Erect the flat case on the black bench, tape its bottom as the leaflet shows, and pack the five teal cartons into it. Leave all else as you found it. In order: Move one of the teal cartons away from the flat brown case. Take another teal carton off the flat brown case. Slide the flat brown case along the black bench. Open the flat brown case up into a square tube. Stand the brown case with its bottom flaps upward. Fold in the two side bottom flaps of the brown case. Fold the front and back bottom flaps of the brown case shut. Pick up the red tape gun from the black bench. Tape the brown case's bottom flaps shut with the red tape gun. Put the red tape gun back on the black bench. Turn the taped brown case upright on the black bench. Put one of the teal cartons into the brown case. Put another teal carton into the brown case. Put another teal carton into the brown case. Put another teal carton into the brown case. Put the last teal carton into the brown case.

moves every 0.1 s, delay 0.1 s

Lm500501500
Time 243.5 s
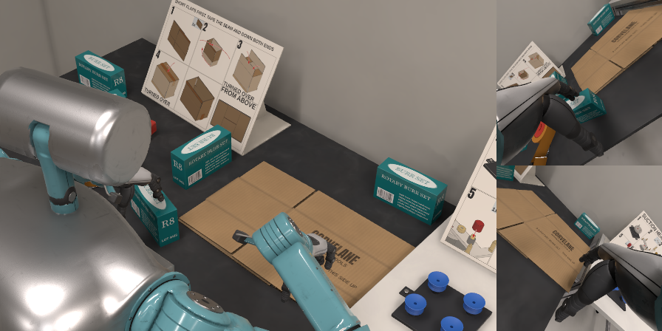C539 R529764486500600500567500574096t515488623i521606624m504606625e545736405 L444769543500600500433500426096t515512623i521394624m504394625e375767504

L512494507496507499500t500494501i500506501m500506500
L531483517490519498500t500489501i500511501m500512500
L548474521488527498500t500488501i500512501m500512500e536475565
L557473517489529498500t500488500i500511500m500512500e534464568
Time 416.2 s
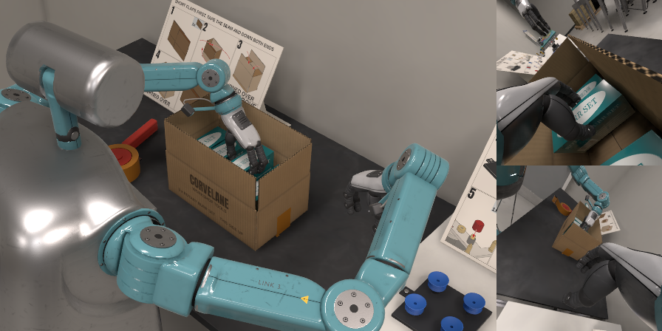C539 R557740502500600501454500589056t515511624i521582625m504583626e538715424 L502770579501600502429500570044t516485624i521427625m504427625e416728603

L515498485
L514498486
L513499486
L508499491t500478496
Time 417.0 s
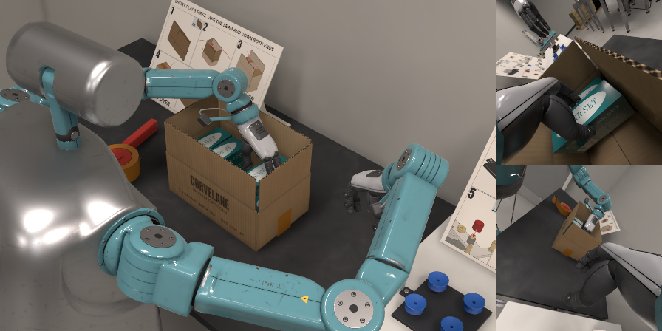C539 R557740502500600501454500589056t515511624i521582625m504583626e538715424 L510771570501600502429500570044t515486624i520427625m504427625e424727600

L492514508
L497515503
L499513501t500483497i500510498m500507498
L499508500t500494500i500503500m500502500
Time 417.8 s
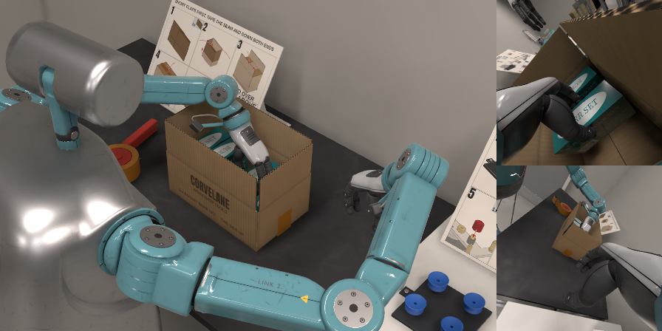C539 R557740502500600501454500589056t515511624i521582625m504583626e538715424 L506778575502600501428500570048t515489625i521425625m504427625e419731601

Lt500503500i500493500m500490500
Lm500488500
Lt500501500m500486500
Lm500488500
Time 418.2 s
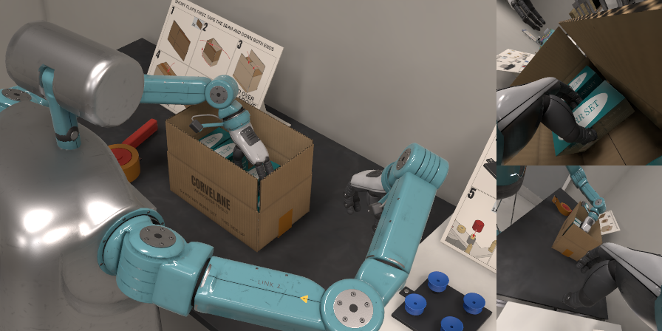C539 R557740502500600501454500589056t515511624i521582625m504583626e538715424 L506778575501600501428500570057t515492624i521419625m504422625e419731601

L501500498t500497500m500489500
hold
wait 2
L501499498500500500500
L500487499m500494501
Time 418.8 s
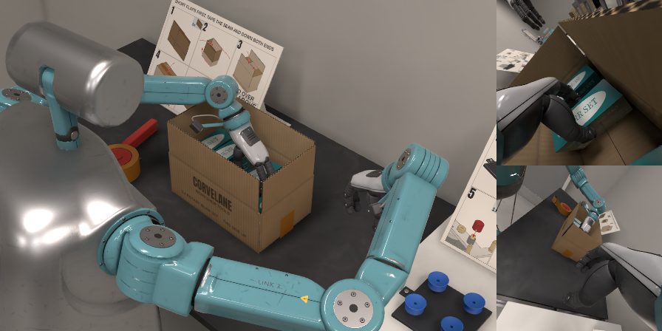C539 R557740502501600501454500589056t515511624i521582625m504583626e538715424 L506778575501600502428500570057t516490624i521418625m504417625e419731601

L500464500
L500447500m500498501e503473508
L499442500m500505500
L499443500m500506500
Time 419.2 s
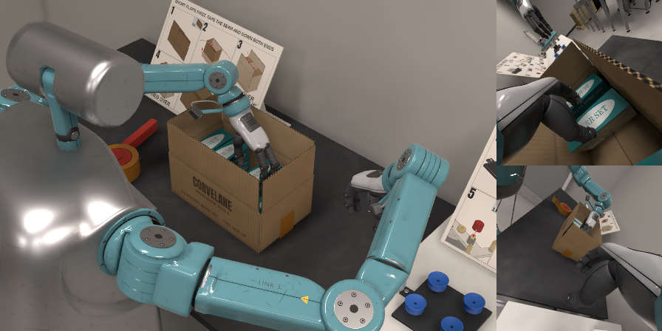C539 R557740502500600501454499589056t515511624i521582625m504583626e538715424 L506762575502600502428500570060t516489624i521418625m504411626e420722603

L500442500
L497446505501494499500t500506500i500492500m500496500
L491455514502482498500t500509500i500490500m500492500
L482468528503473497500
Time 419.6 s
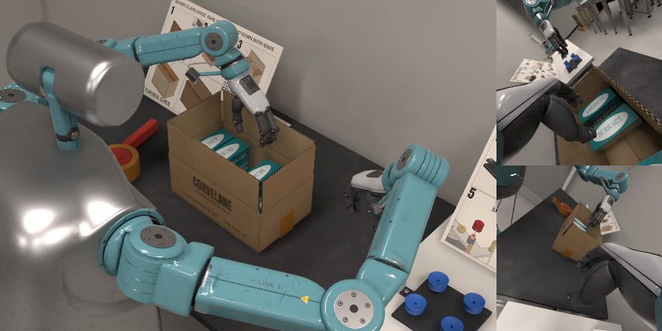C539 R557740502500600501454499589056t515511624i521582625m504583626e538715424 L505741575502600502426500567059t515490624i521417625m504416626e422714604

L474480542503471496500e456487515
L468492552502473496500e450493513
L467501557502476497500e452500508
L466508559501478498500e455502504
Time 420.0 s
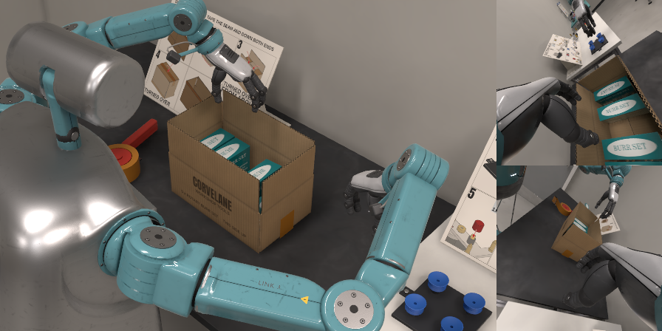C539 R557740502500600501454499589056t515511624i521582625m504583626e538715424 L496732592505600508406503534075t515498624i521409625m504409626e405708610

L467511558501480499500e458501502
L467514558500482499500
L468516558500483499500
L467518558500483500500
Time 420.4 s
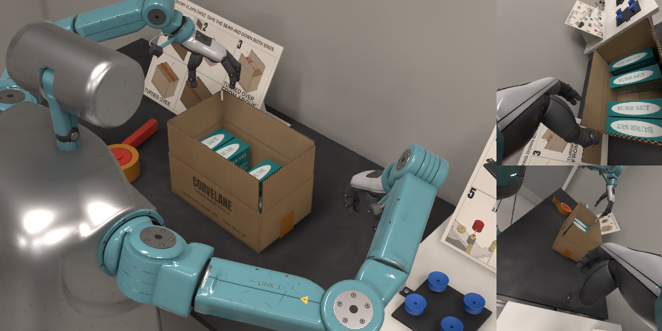C539 R557740502500600501454499589056t515511624i521582625m504583626e538715424 L480737620505599510400505501075t515498624i521409625m504409626e384710611

L468520557499484500500
L469522556499484500500
L469524556499483500500
L469526556498482500500
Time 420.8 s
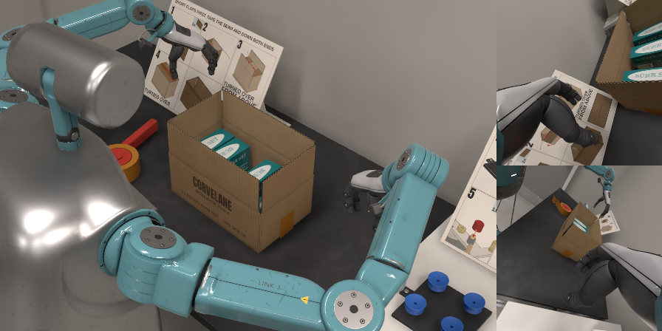C539 R557740502500600501454499589056t515511624i521582625m504583626e538715424 L467746644503600509403505477075t515498624i521409625m504409626e376712610

L471529554497481500500e497503498
L474534550496478500500
L478538545494475501500
L485533532494479501500
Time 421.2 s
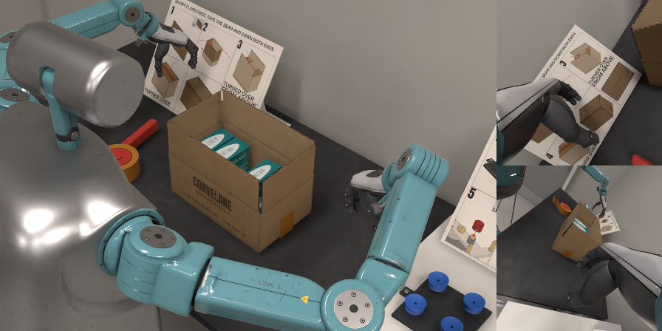C539 R557740502501600501454499589056t515511624i521582625m504583626e538715424 L455759666501600504414503449075t515498624i521409625m504409626e378715610

L493517515497489500500
hold
hold
hold
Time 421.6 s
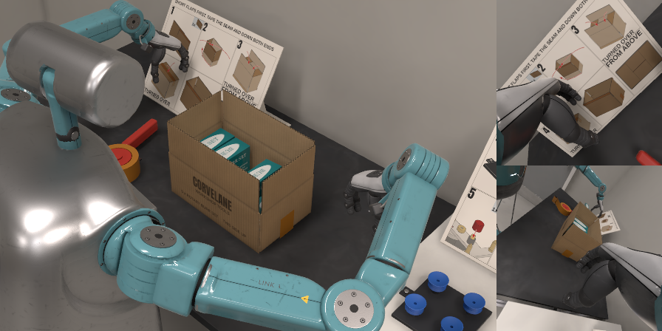C539 R557740502501600501454500589056t515511624i521582625m504583626e538715424 L452765672500600499422500437075t515498624i521409625m504409626e380716610

B500501501
B500509504
B501522511
L499502502500500500500 B502537518
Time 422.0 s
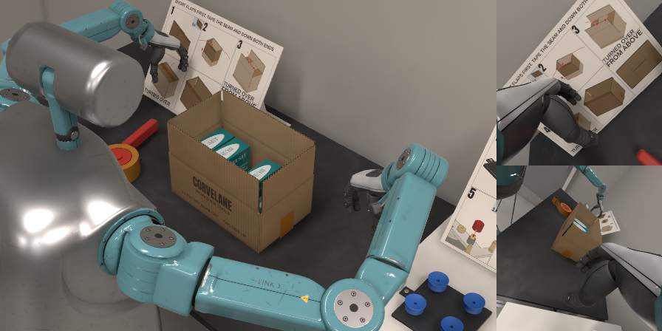C539 R556740504500600501453499588056t515511624i521582625m504583626e536715429 L450764674500600500423500437075t515498624i521409625m504409626e375716613

L498503503 B502548524
B501554527
B501555527
B502551525
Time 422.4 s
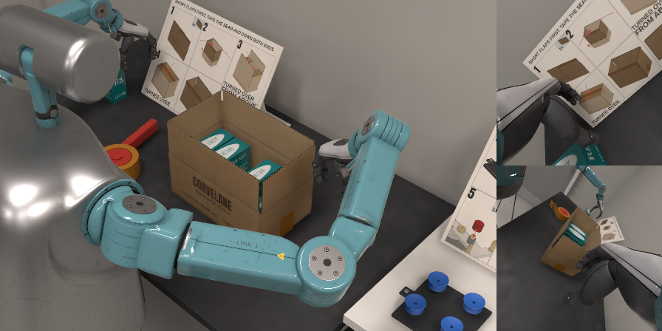C539 R542740529500600501447499585056t515511624i521582625m504583626e529715450 L425765691500600500427500432075t515498624i521409625m504409626e357716624

B502542521
B501529515
B500513507
hold
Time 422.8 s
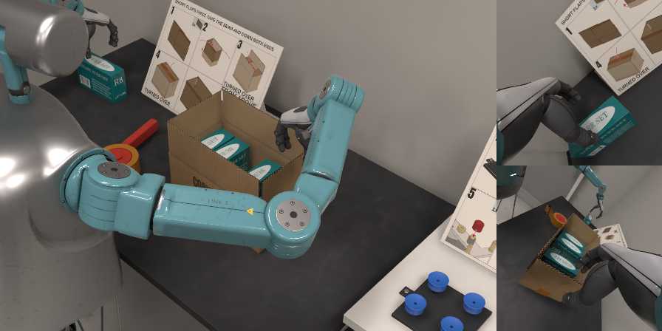C539 R526740554501600500441500581056t515511624i521582625m504583626e518715474 L398766708500600500432500427075t515498624i521409625m504409626e335716636

hold
hold
hold
hold
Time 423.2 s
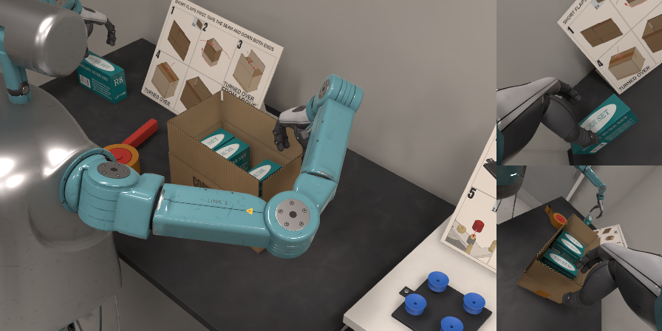C539 R527740553500600501442499581056t515511624i521582625m504583626e519715473 L399765707500600500432500427075t515498624i521409625m504409626e336716635

hold
hold
hold
L499518500500499500500
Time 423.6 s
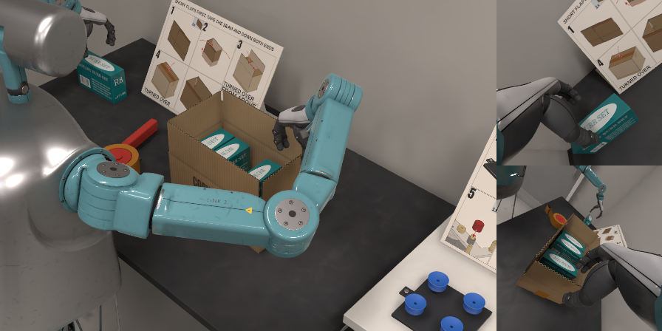C539 R527740553500600501442499581056t515511624i521582625m504583626e519715473 L399765707500600500432500427075t515498624i521409625m504409626e336716635

L499535499
L500538499
L500528500
L500516500
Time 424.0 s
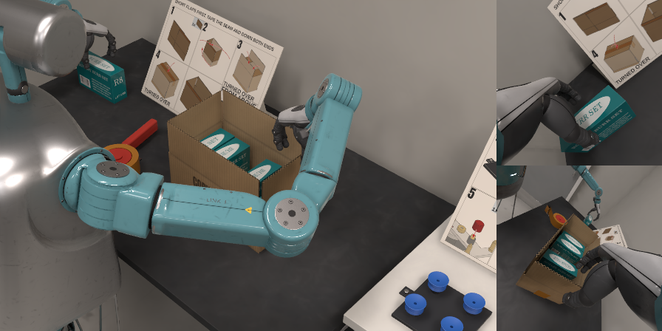C539 R527740553500600501442500581056t515511624i521582625m504583626e519715473 L399777707500600500432500426075t515498624i521409625m504409626e337721635

hold
hold
Lt500497500i500503500m500502500
Lt500491500i500508500m500508500
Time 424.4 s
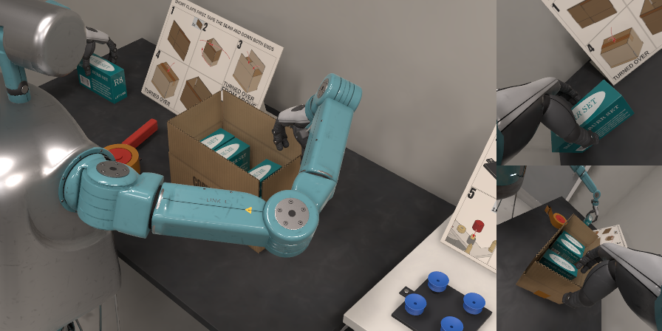C539 R527740553500600501442500581056t515511624i521582625m504583626e519715473 L399780707500600500432500426075t515498624i521409625m504409626e337722635

Lt500487500i500512500m500512500
Lt500488500i500512500m500512500
Lt500489500i500511500m500512500
Lt500501500i500505500m500506499
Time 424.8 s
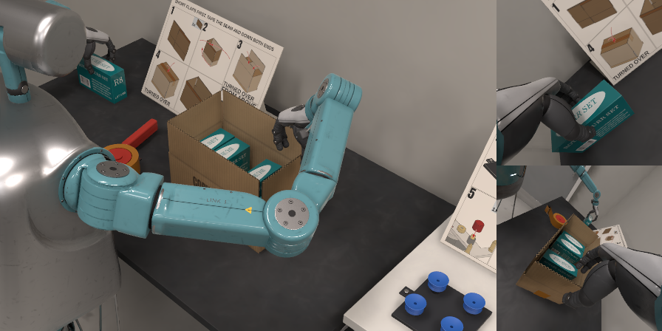C539 R527740553500600501442500581056t515511624i521582625m504583626e519715473 L399780707500600500432500426050t516486624i521422625m504421626e337722635

Lt500501500i501500500m500501499
Lt500490499i500505499m500502499
Lt501478497i500512498m500505499
Lt502472494i499517496m500509498
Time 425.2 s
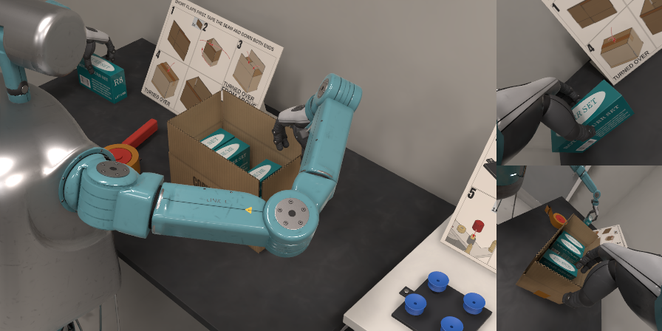C539 R527740553500600501442500581056t515511624i521582625m504583626e519715473 L399780707500600500432500426046t515485625i521424625m504424625e337722635

hold
Lt502472493i499520495m500512497
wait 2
Lt502474494i500518496m500510498
hold
L500489499500501500500t501477495i500516497m501509498
